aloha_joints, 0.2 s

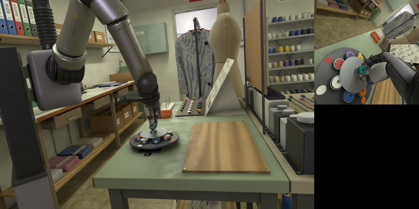R joints 169 41 -39 134 42 -22 -140, 313 -262 64, 0 1 -100, 63 78 1, 18, tips 13 23 104, 20 54 105, 5 53 104, -8 36 48. Torso joints 805. Base. Camera -76 -975 304, 49 85 -20, 85 -52 -11
[2.957, 0.714, -0.680, 2.345, 0.726, -0.377, -2.446, 0.22, 0.013, 0.023, 0.104, 0.020, 0.054, 0.105, 0.005, 0.053, 0.104, -0.008, 0.036, 0.048, 0.805, 0.000, 0.000, 0.000]

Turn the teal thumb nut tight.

[2.960, 0.672, -0.710, 2.422, 1.206, -0.321, -2.753, 0.03, 0.017, 0.037, 0.100, 0.019, 0.048, 0.103, 0.005, 0.048, 0.102, -0.008, 0.036, 0.047, 0.805, 0.000, 0.000, 0.000]
